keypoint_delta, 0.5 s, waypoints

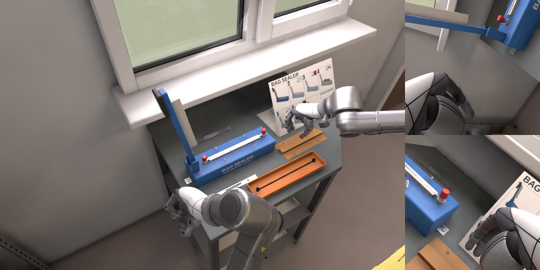R 309 722 667, -3 100 0, -63 -1 77, 31, tips 15 28 134, 25 75 135, 7 74 135, -11 44 71. L -97 634 290, -54 82 -21, 45 7 -89, 9, tips 17 -33 122, 19 -69 123, 6 -47 80, -11 -44 71. Base. Camera 1506, -4 73 68, 100 5 0

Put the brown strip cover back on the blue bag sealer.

R529525499491500505512499508t500500500i500499500m500500500r500500500 L500500500498500504502501496t500500500i500501500m500500500r500500499 B500500500
